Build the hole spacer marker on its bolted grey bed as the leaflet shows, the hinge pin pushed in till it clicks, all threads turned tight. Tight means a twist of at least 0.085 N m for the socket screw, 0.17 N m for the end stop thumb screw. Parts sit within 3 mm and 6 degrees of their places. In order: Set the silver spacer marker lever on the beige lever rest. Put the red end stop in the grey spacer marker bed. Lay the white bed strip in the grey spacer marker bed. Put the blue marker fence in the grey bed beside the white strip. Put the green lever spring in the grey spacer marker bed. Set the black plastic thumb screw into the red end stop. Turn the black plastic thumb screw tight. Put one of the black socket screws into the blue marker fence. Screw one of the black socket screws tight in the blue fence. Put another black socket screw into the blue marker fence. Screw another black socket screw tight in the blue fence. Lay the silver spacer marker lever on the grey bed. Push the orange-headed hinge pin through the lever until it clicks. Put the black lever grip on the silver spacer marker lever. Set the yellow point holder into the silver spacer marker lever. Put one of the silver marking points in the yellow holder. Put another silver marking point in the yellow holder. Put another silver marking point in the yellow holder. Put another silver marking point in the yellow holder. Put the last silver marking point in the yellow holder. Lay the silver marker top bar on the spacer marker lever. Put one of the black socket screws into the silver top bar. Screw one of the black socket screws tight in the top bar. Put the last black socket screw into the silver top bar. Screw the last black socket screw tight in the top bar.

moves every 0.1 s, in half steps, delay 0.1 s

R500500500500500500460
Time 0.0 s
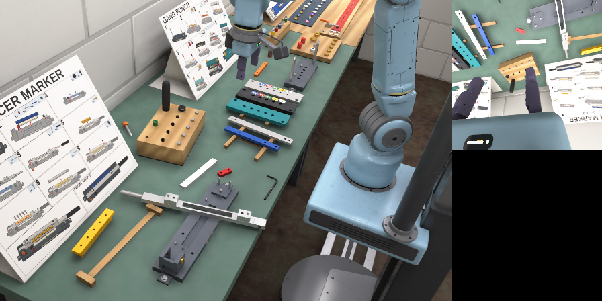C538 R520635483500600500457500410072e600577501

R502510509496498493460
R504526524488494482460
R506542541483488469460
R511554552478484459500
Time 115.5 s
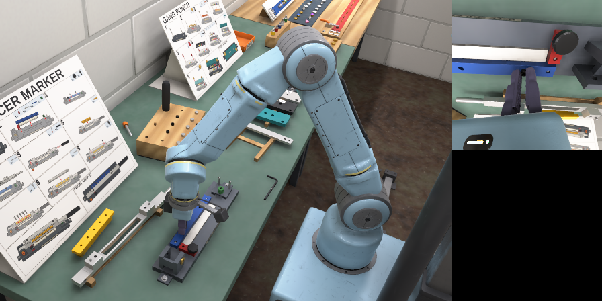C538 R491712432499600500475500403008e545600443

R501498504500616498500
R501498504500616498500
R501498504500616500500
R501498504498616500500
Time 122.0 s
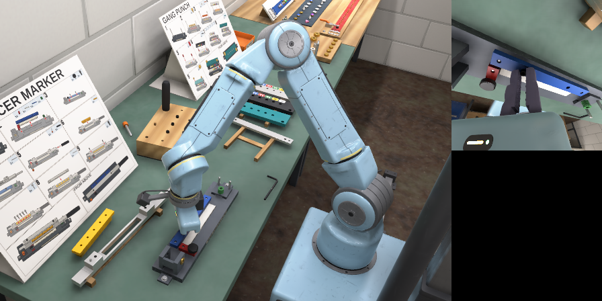C538 R492713435500600500474501597009e540611477

hold
R501498504502526500500
R501498502502560500500
R504498501502588500500
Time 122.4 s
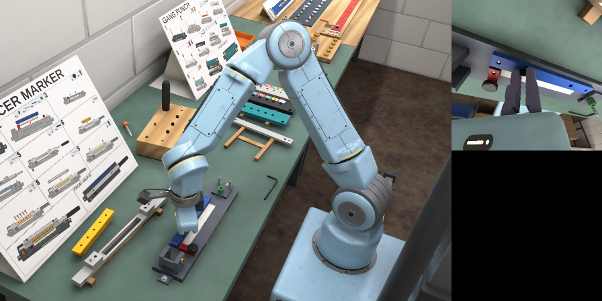C538 R492713435500600500488500599009e540610476

R504498501500602502500
R504498501500612500500
R504498501502614500500
R504498501502612500500
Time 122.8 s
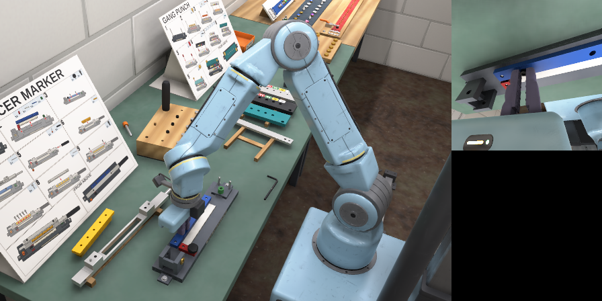C538 R493713434500600499560501580009e542606469

R502498500502614500500
R502498500502616500500
R502498500502616500500
R502498500500618498500
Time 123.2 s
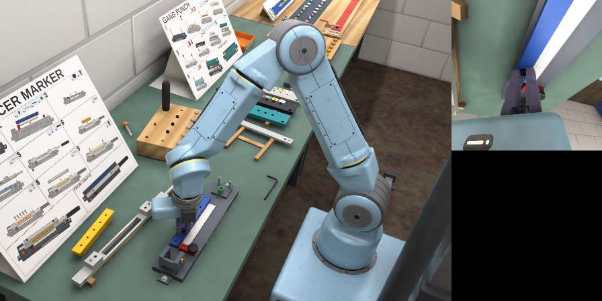C538 R493713433499600499600501508009e544603461

R500498500500618498500
R500498500502620499500
R500498502502618499500
R500498502500618498500
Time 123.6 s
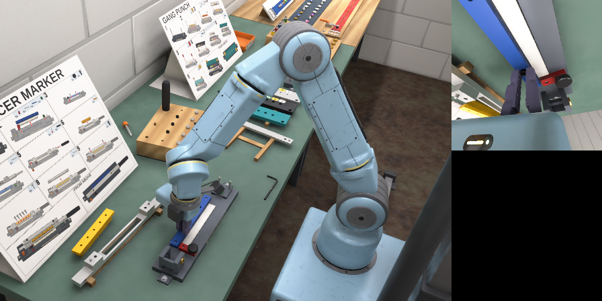C538 R493713432499600499570500429009e545601452

R500498502500620498500
R500498502500622498500
R499498504500620498500
R499498504500618498500
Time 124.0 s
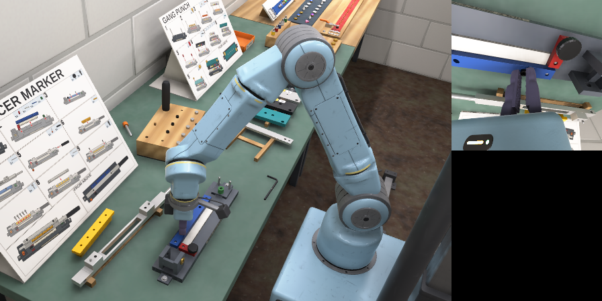C538 R492713432499600499489499401009e545600445

R501498504500620498500
R501498504500618498500
R503498505500620498500
R503498505500618498500
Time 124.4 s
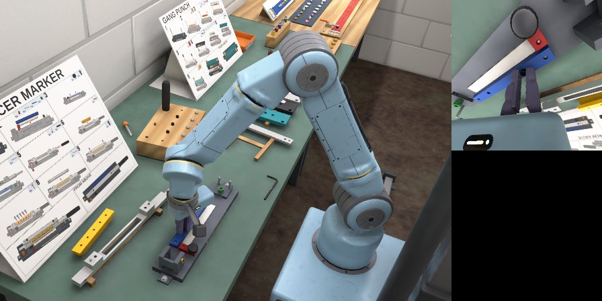C538 R491713433499600500416499445009e545600437

R503498505498620500500
R505498505498620500500
R505498505500620498500
R505498503500620498500
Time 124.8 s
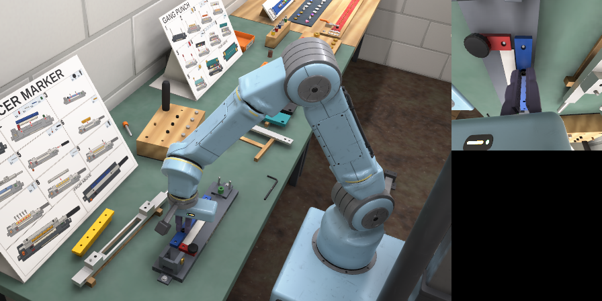C538 R491713434499600500405499530009e546601430

R506498501500618500500
R504498501500618500500
R504500501500620500500
R504500501500612500500
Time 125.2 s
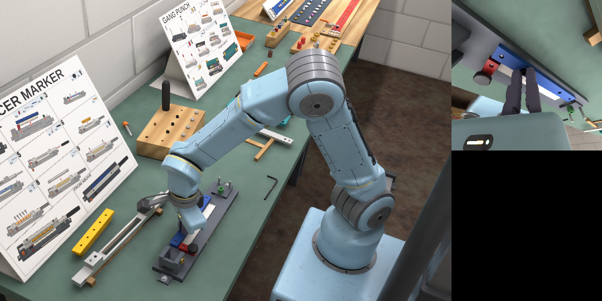C538 R492712434500600500463500593008e546602422

R504500501500598500500
R502500500500572500500
R500500502502534500500
hold
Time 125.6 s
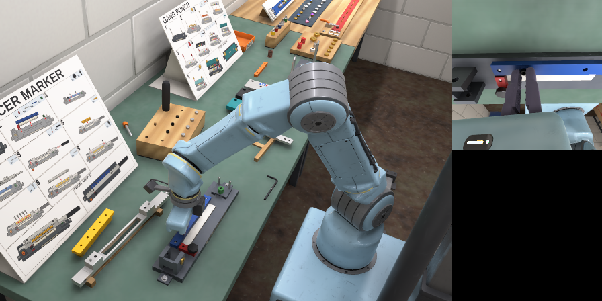C538 R492712434500600500525500597008e547604414

hold
R500500502500500502511
hold
hold
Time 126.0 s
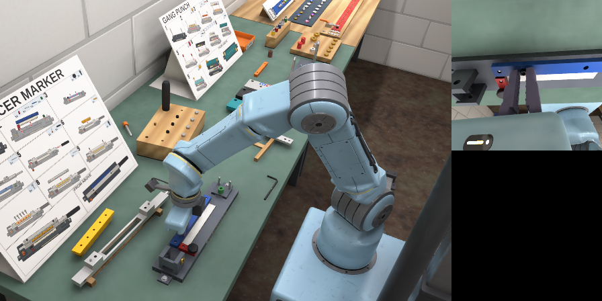C538 R492712435499600500527501596016e547604413

hold
hold
R501498502500500498500
R503494503
R503488503
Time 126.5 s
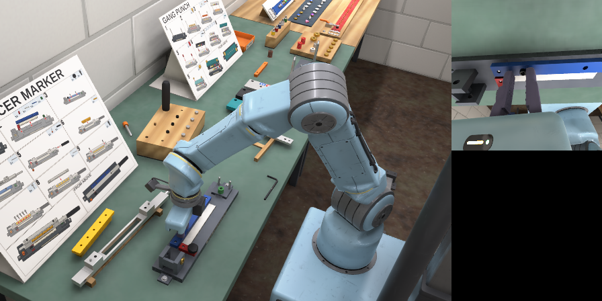C538 R493712435500600500526500596020e547604413

R501482504500496500500
R494480530500474500500
R486480561500450500500
R482478586500428500500
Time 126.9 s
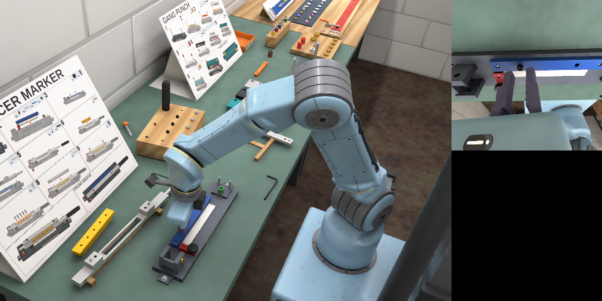C538 R492709437500600500519500598020e549602416

R480478592500414500500
R480478594500410500500
R480480594500412500500
R479480596500412500500
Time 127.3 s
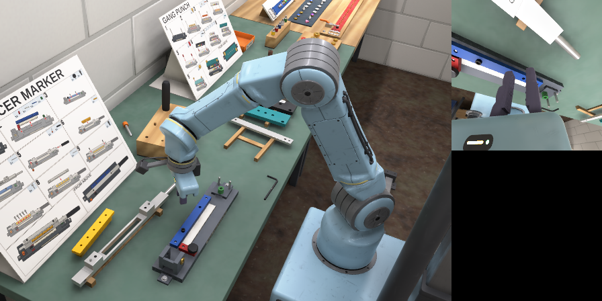C538 R487703460500600500452499588020e545600435

R480482594500412500500
R480484594500412500500
R481484596500412500500
R482484594500412500500
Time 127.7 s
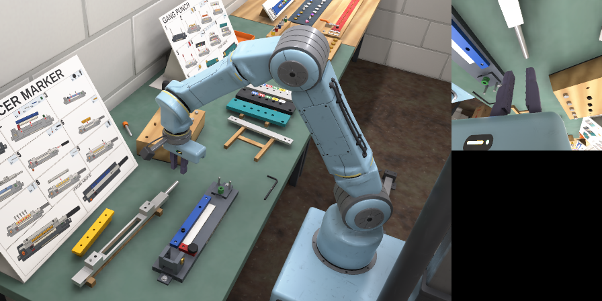C538 R483700478499600500412499547020e543602447

R480486594500410500500
R480488594500412500500
R479488596500412500500
R480490594500414500500
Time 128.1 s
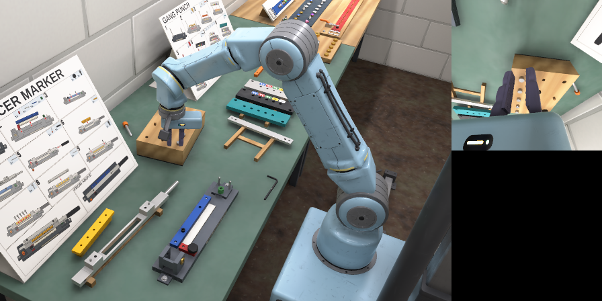C538 R479697499500600500402500482020e540605462

R483496580500424500500
R489498559500444500500
R493498533501468502500
hold
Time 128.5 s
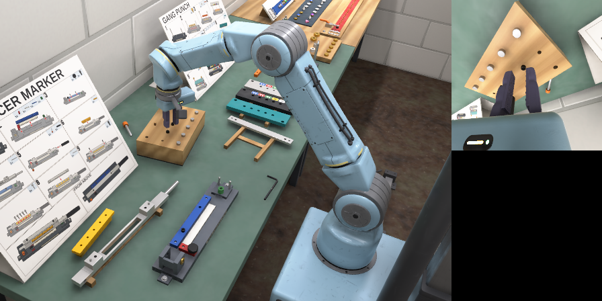C538 R475695516500600500426500433020e538612475

hold
hold
R497512505
R494524509
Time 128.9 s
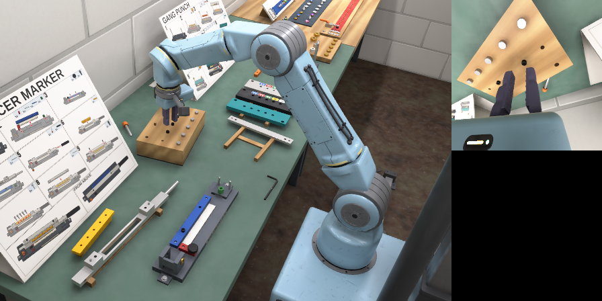C538 R475695518499600500429500430020e538612476

R494532509
R497530503
R500526502
R500524502
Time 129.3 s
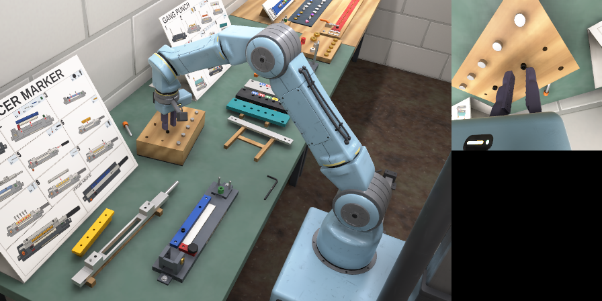C538 R474701519499600500429500430020e536615478

R501514502
R502506500
R502502500
hold
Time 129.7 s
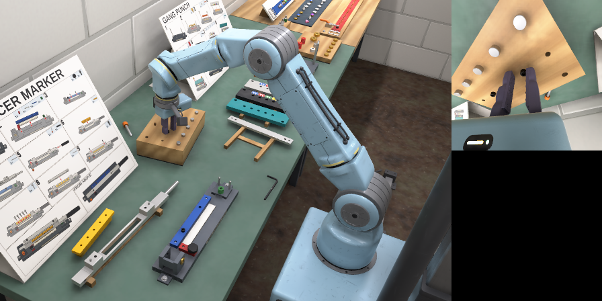C538 R474704519499600500429500430020e535616479

hold
R500500500500500500481
hold
hold
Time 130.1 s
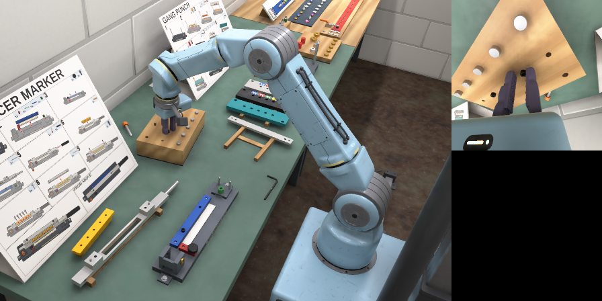C538 R474705519499600500429500430012e535616479

hold
hold
hold
hold
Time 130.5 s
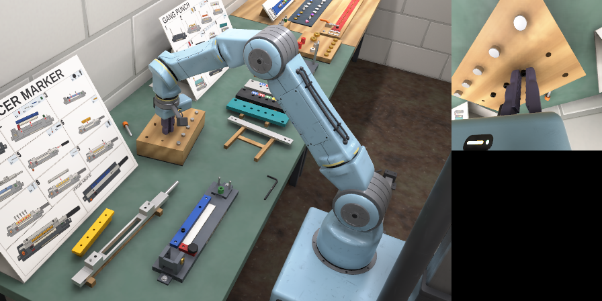C538 R474705519499600500429500430009e535616479

hold
R500492500
R500484500
R500474500
R500468498500496500500
R506470485500474500500
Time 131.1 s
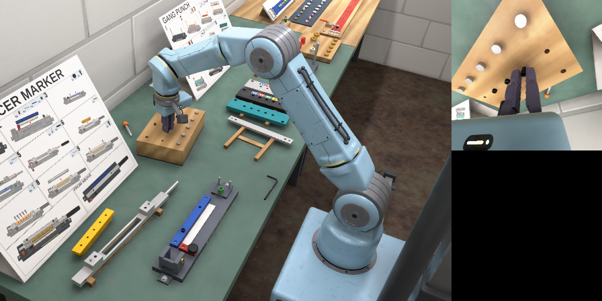C538 R474700519499600500429500430009e536614478

R511480472500448500500
R516486461500428500500
R518488455500414500500
R520490454500410500500
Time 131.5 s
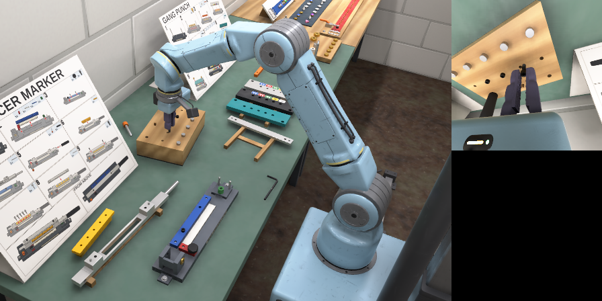C538 R476697514499600500458500409009e541610477

R520492454500408500500
R518494453500410500500
R519496451500408500500
R520496454500408500500
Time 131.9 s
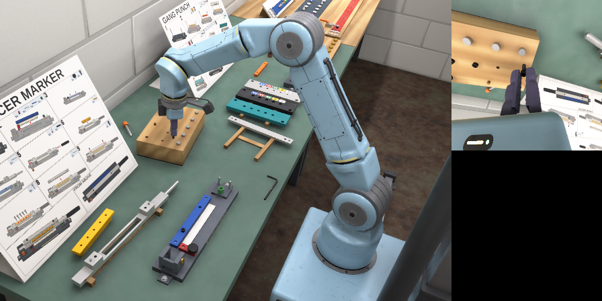C538 R481695504499600500525500403009e548605476

R520498454500408500500
R518498453500410500500
R519500451500406500500
R520502454498408500500
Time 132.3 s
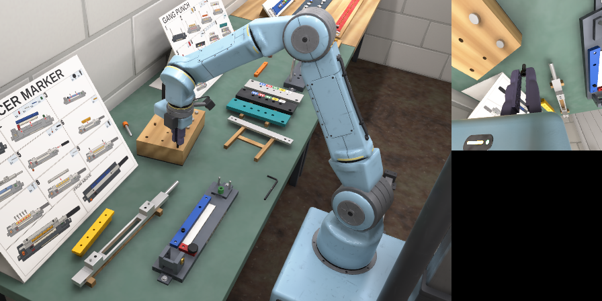C538 R485694493499600500581501442009e553601475

R520502454498410500500
R518504453500408500500
R518504453500408500500
R520506454500406500500
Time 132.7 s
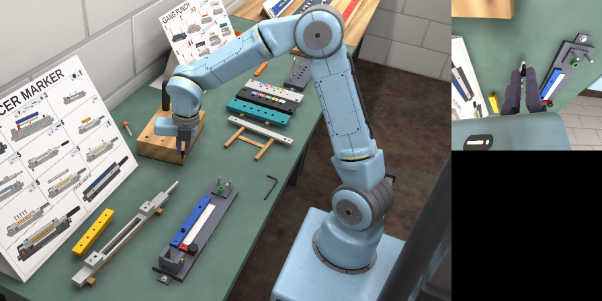C538 R490695483499600500600501507009e558599474

R520508454500410500500
R520510454498408500500
R518512453498406500500
R518514455500408500500
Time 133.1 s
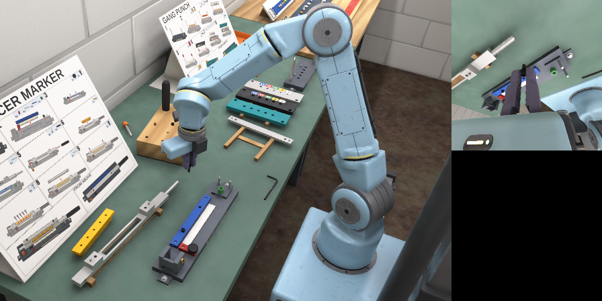C538 R494696473500600500572500570009e561598474

R520518454500410500500e503508521
R521524452498418500500e497518543
R520528454500434500500e489526551
R517534457500462500500e481526541
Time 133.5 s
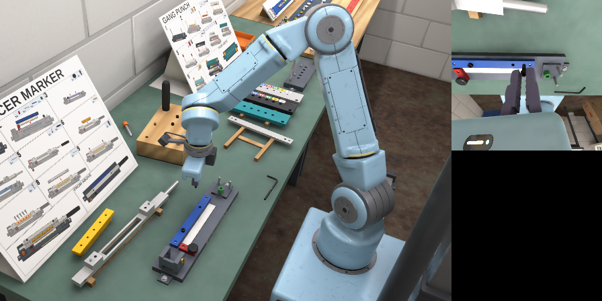C538 R498700463500600500512500599009e561600479

R513534466e477520517
R507522481
R502508492500500500500
hold
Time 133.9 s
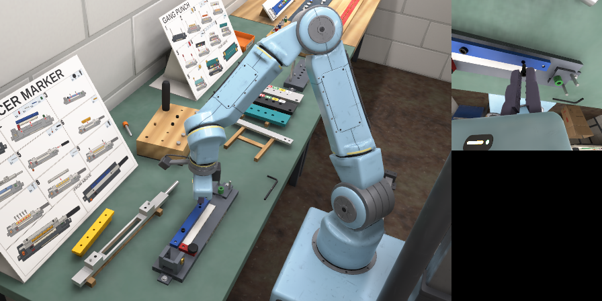C538 R501707455500600500495500600009e558604484

hold
R500502500
R500506502
R500512500
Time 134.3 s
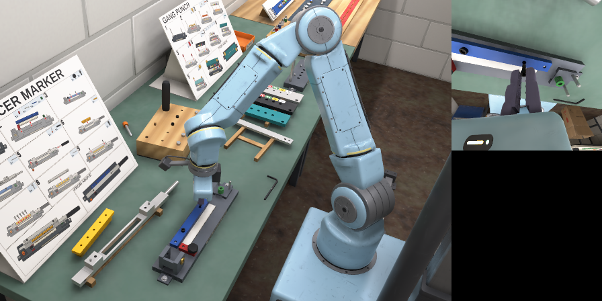C538 R501707455500600500495500600009e557604484

R500518500
R500520500
R500518500
R500512500
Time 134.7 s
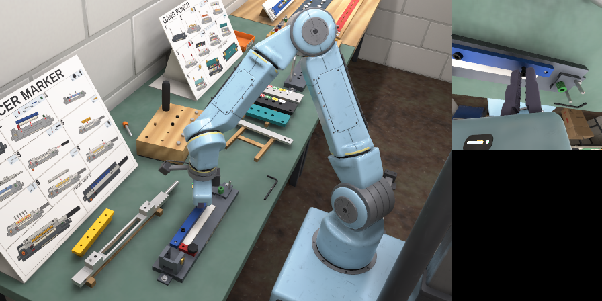C538 R501711455500600500495500600009e555605485

hold
hold
R501502502500534500500
R502500500500570500500
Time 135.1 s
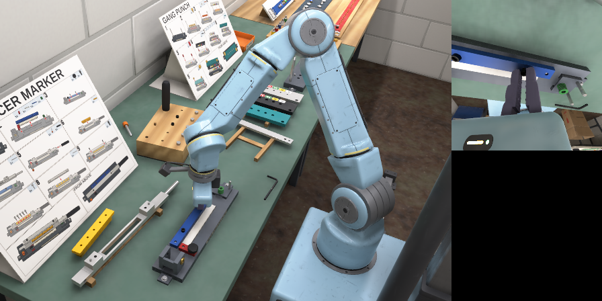C538 R501712455500600500498500600008e554606485

R504500501502594500500
R504500501502608500500
R504500501502612500500
R502500499502614500500
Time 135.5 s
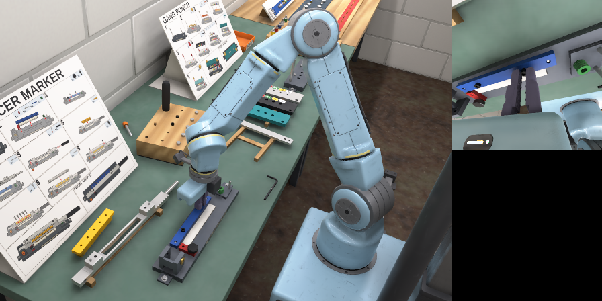C538 R502712455500600499565500576008e554602478

R502500499502614500500
R502500499500614500500
R502500499500614500500
R502500499502616499500
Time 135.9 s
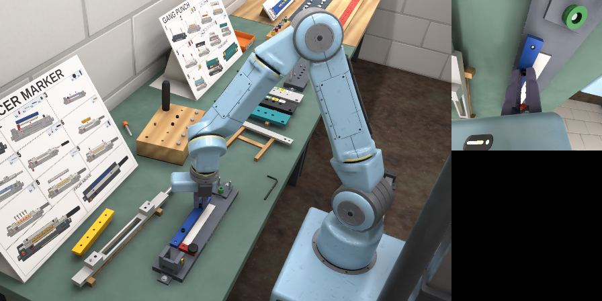C538 R502712454499600499600501500008e554599470

R500500500502614499500
R500500500500614498500
R500500500500616498500
R500500500500614498500
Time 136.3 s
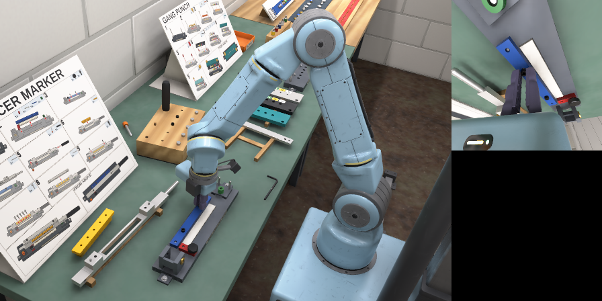C538 R502712453499600499565500424008e554598462

R500500500500616498500
R500500502500614498500
R500500502500616498500
R500500502500614498500
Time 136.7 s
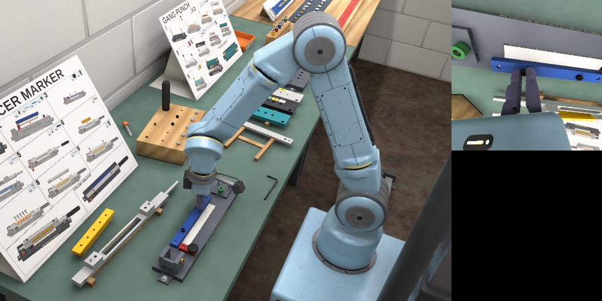C538 R501712453499600500484500401008e553597455

R501500502500614498500
R501500502500612500500
R501500504500614500500
R501500504499614498500
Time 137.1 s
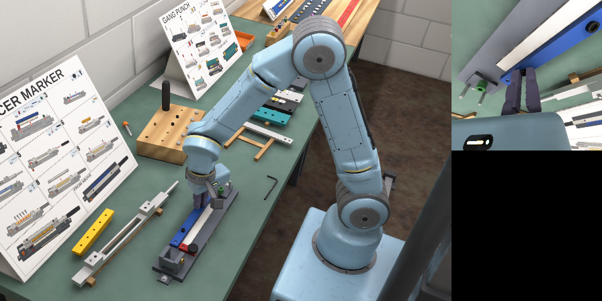C538 R500712454499600501415499447008e552597448

R501500504499614498500
R503500503500614500500
R503500503500616500500
R503500503498614500500
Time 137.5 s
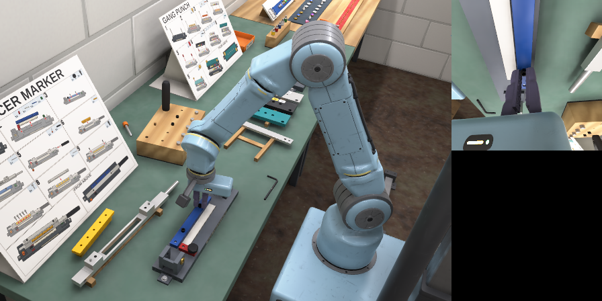C538 R500712455499600501405499530008e551597442

R503500503498612500500
R503500503500614500500e496502474
R503500503500614500500
R504500501500612500500
